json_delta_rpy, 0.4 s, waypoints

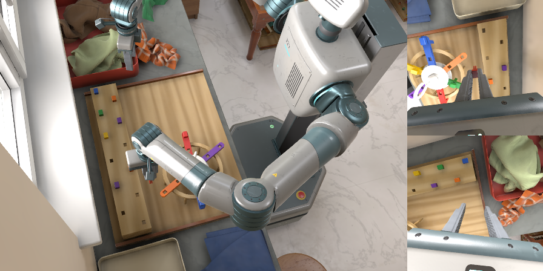R 611 -274 223, 0 0 -100, -36 -93 0, 52. L 646 165 187, 2 0 -100, 100 -3 2, 15. Base. Camera 717 677 1465, -20 -42 -89, -95 29 7

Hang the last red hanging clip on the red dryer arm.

{"right": {"position": {"x": 0.2, "y": -0.2, "z": -0.4}, "rotation": {"roll": -0.1, "pitch": 0.0, "yaw": 0.0}}, "left": {"position": {"x": -157.7, "y": -89.9, "z": -1.2}, "rotation": {"roll": -0.3, "pitch": 0.7, "yaw": -2.1}, "grip": 0.00}}
